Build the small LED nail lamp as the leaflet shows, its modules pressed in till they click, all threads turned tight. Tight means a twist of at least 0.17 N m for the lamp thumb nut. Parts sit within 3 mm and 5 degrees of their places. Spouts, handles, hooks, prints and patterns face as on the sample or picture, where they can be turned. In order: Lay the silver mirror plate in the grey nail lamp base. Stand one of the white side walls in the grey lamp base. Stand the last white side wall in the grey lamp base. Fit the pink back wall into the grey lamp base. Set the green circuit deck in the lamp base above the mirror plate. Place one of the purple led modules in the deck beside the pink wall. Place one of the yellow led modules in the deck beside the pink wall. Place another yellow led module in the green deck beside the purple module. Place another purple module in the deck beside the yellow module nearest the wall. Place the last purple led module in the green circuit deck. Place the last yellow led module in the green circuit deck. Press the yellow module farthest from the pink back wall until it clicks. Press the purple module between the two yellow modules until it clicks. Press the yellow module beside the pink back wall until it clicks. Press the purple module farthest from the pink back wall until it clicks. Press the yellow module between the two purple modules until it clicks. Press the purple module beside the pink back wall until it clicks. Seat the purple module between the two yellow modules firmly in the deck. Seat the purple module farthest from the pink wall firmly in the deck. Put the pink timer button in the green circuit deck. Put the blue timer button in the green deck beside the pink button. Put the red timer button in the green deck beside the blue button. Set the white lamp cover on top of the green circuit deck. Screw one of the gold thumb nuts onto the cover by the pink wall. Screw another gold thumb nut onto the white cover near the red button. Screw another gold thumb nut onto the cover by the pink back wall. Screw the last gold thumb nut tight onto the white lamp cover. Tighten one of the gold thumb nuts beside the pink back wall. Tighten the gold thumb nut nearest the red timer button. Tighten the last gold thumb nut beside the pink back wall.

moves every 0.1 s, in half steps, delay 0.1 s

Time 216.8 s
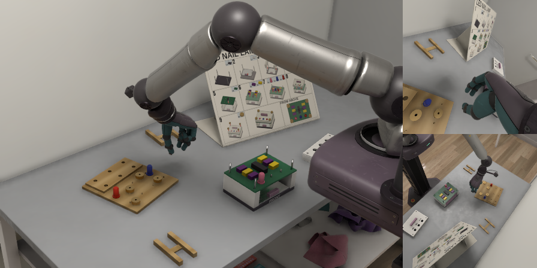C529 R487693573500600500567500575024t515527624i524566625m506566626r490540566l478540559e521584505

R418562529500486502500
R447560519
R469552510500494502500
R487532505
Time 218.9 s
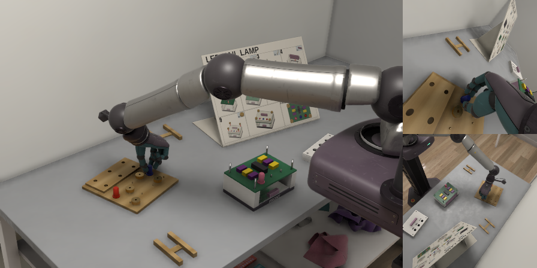C529 R470712579500600500559500580016t515531624i524563625m506562626r490540566l478540559e519612514

Rt500504500i500495500m500494500
Rt500502500i500495500m500494499
Ri499499500m500498499
Rt501507498i499498499m500497498r500500499
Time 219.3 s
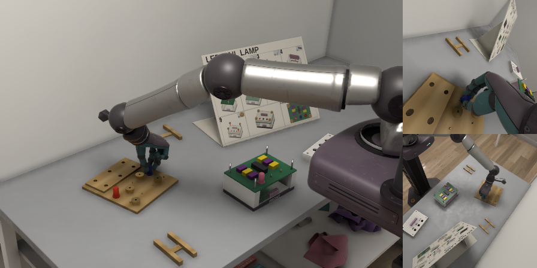C529 R470712579500600500559500580010t515533625i524558626m506558626r490540566l478540559e519612514

Rt501512496i499497498m500496497r500500497l500500498
Rt501514496i499495498m500494497l501500497
Rt501512496r500500497
Ri499494498r500500497l501501498
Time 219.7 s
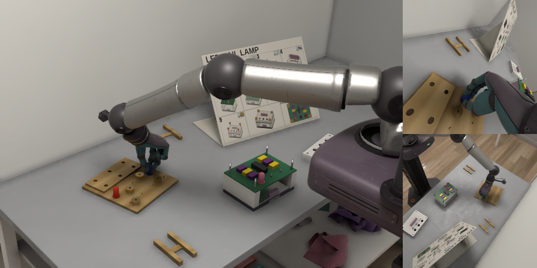C529 R470712579500600500559500580008t515535624i524559625m506558625r490540564l479540557e519612514

Rr500500497l500500498
Rr500500497l500500498
Rt500507498i499495499m500495498r500500497l500500498
Rl500501498
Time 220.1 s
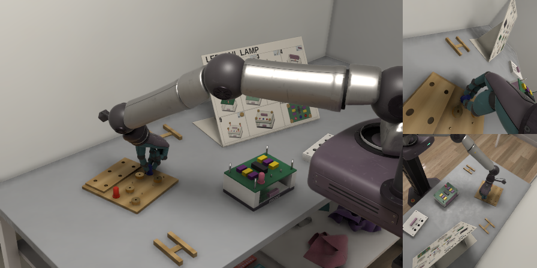C529 R470712579500600500559500580008t515535624i524558625m506558626r490540560l479540554e519612514

Rt500508498r500501498l500501498
R502488500l500501498
R504468499
R516448497500506500500i499496498r499501499
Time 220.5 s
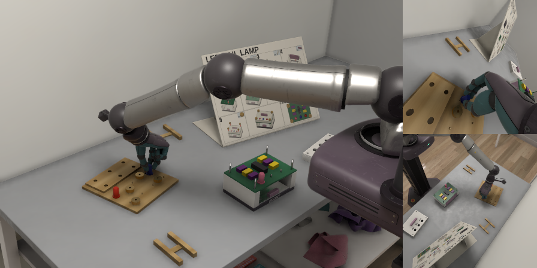C529 R470712579499600500559500580008t515534624i524558626m507557626r490541558l478541552e519612514

R537432492500514500500
R560422486500524500500
R584418481500534500500r500501499
R604420477500542500500t500510497
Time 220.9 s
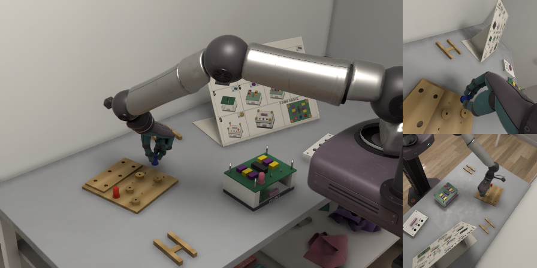C529 R474703578499600500564500577008t515534625i524558625m507557626r490541557l478541552e519601511

R615426473500548498500t500511497r500501499e521398483
R623434471500552498500t501512496i498495499m499494498r500501499
R629444470500554498500
R631452470500554498500
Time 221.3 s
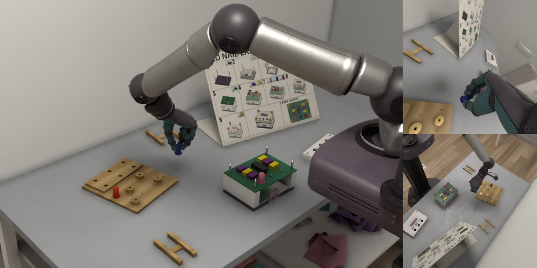C529 R494690573499600501583500556008t515535624i524558626m506558626r490543556l478541551e522584508

R634460469500556498500i499493498
R636470468500556500500
R638480468498558500500
R639488470498558500500
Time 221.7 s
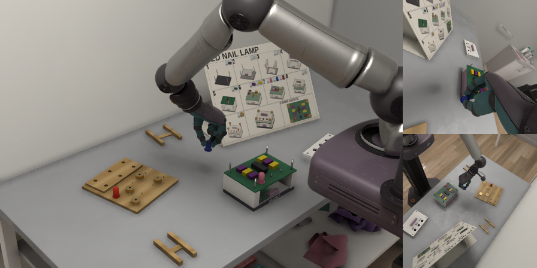C529 R515684568499600501596500528007t515535624i524558626m506557626r490543556l478541551e527572506

R637498470500558498500
R636508468500558498500
R634520469500556498500
R623528471500550500500t500508498i499496498m500496498
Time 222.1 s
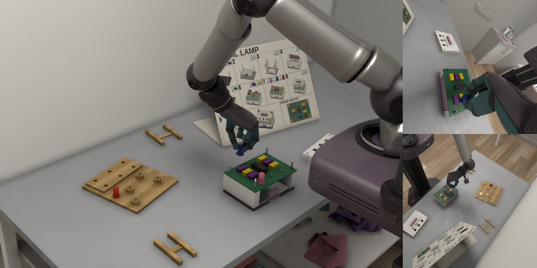C529 R536684563500600501600500496007t515535624i524558626m506557626r490543556l478541551e531565508

R607536476500544500500
R582538481500534500500m500495498
R558536486498524500500m500496498
R535528491498514500500
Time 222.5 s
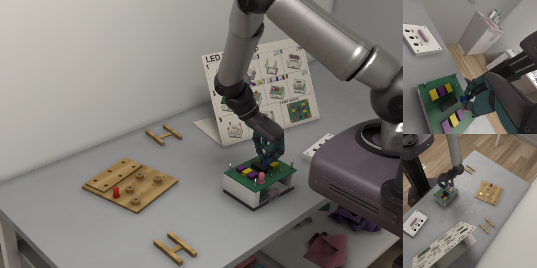C529 R551689560500600501597500475008t515535624i524558625m506557626r490543556l478541551e532565513

R520516496
hold
hold
hold
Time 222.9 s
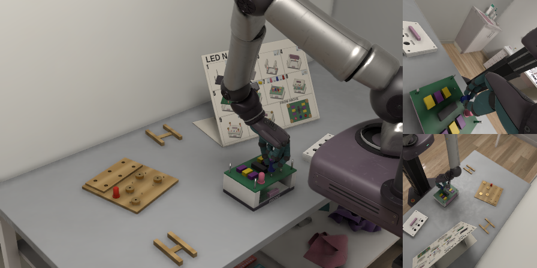C529 R556692558500600500595500469008t515535624i524558625m506557626r490543556l478541551e532567516

hold
R502510500
R504518499502502500500
R504522499
R502520502
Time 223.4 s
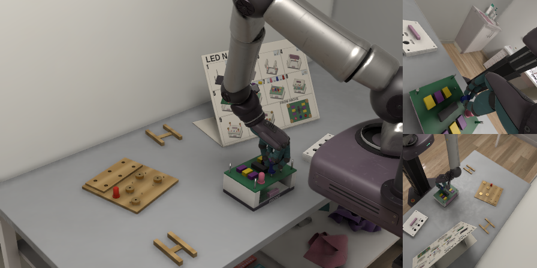C529 R556694558500600500595500468008t515535624i524558625m506557626r490543556l478541551e531568517

R502518502
R502516500
R502510500
R502506500
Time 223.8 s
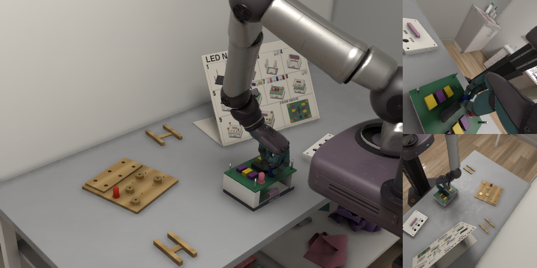C529 R556697559500600501595500468008t515535624i524558625m506557626r490543556l478541551e530571518

hold
hold
hold
Rt500506498i499497499m500497499
Rt500502500i500499500m500499500
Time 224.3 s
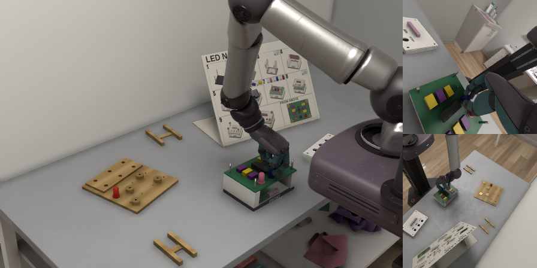C529 R556698558500600501595500468008t515535624i524558625m506557626r490543556l478541551e530571518

Rt500499500i500501500m500501500
Rt500497500i500503500m500503500
Rt500496500i500505500m500505500
Ri500504500m500504500
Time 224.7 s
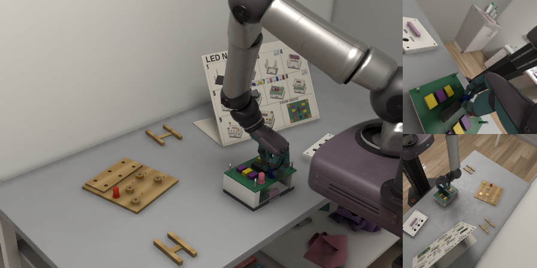C529 R556698558500600501595500468013t515532625i524560625m506559626r490543556l478541551e530571518

Rt500498500i500502500m500504500r500499502l500499502
Rr500497504l501497503
Rm500501500r500498506l500498505
Rm500500499r500499503
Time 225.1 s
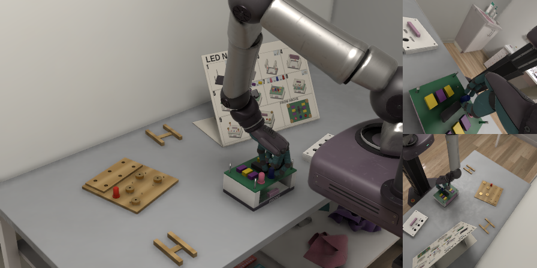C529 R556698558500600501595500468019t515530625i524563625m506564626r490541559l479539554e530571518

Rr500500502l500500502
Rr500500502l501500502
hold
Rr500500502
Rr500500502l500500502
R502488500t500497500i500503500m500503500r500500502
R500468500500498500500r500500502
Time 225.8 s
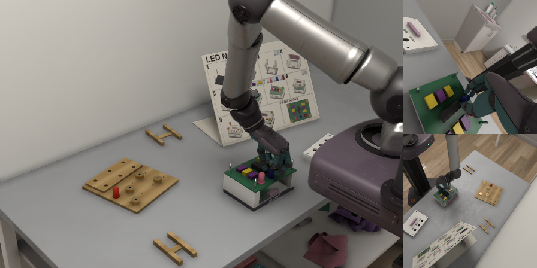C529 R556698558500600501595500468019t515530625i524563625m506564625r490540564l479539558e530571518

R485454499500492500500t500498500
R460452496500480500500e510464467
R429460492500466500500
R396470490500452500500
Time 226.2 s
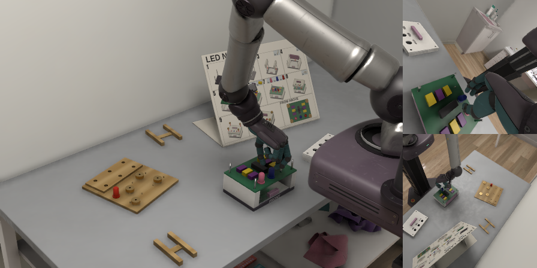C529 R553692558500600501596500472024t515527625i524566625m506567625r490540566l478539559e531567515

R375480488500442500500
R363488489500436500500
R361492487500434500500
R359496488500434500500
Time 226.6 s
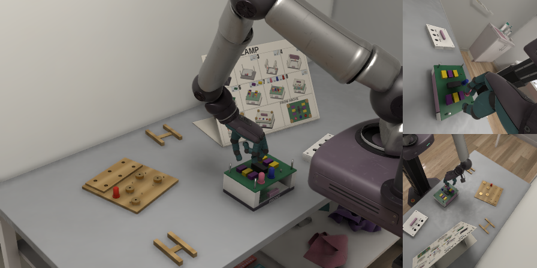C529 R538688557500600501600500496024t515527625i524566625m506567625r490540566l478539559e529566506

R358500486500434500500
R356504486500434502500
R358506486500434502500
R359508488500434502500
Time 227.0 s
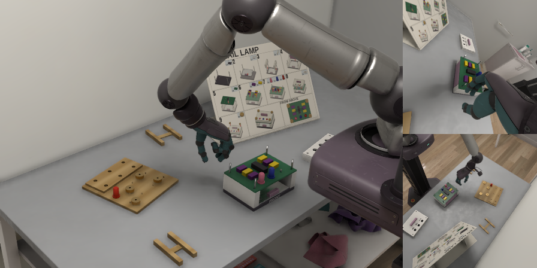C529 R512688555500600500593500537024t515527625i524566625m506567625r490540566l478539559e526571498

R359510488500434500500
R358514486500434500500
R360518485500434500500
R360522485500436502500
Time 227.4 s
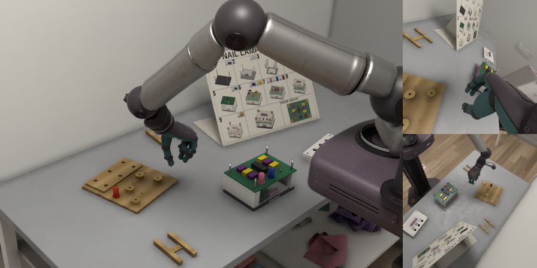C529 R489690553500600500574500568024t515527625i524566625m506567625r490540566l478539559e522578494

R363530487500436502500
R365538488500438502500
R380546490500442502500
R398554492500452502500
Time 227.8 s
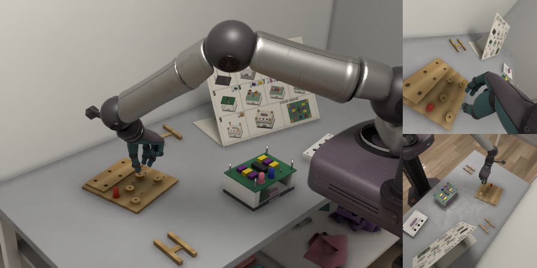C529 R469694551501600500549500587024t515527625i524566625m506567625r490540566l478539559e519589494

R425556495500464502500
R454554497500478502500
R477540498498488502500
R492524500
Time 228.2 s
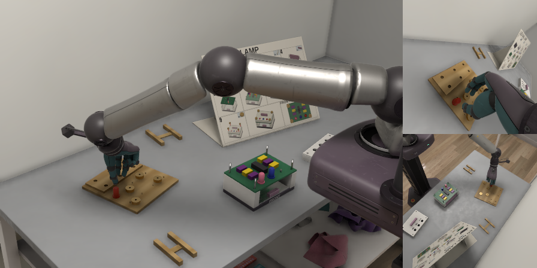C529 R452702550501600500525500597024t515527625i524566625m506567625r490540566l478539559e517603496

hold
hold
R504498499500500500500
hold
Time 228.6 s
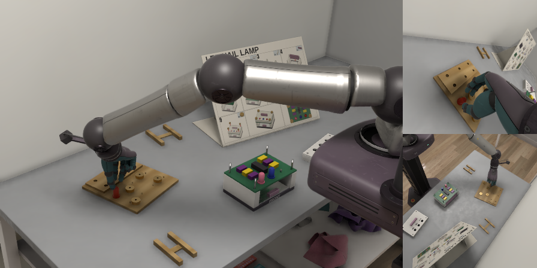C529 R450707550500600500522500598024t515527625i524566625m506567625r490540566l478539559e517606497

R504500499
R504510499
R504522499
R504530501
R504528501
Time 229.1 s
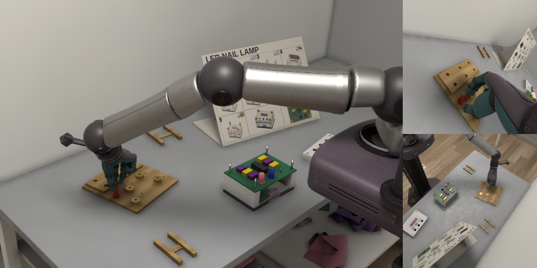C529 R450709550500600500522500598024t515527625i524566625m506567625r490540566l478539559e517607497

R504520501
hold
R502502500
Rt500507500i500495500m500496500
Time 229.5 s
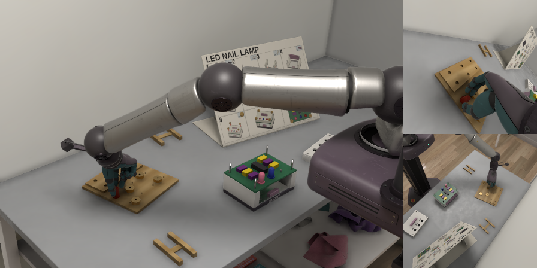C529 R450712550500600500522500598024t515527625i524566625m506567625r490540566l478539559e517611498

hold
Ri500495500m500496500
Rt500506500i500494500m500495500
Rt500505500i500495500
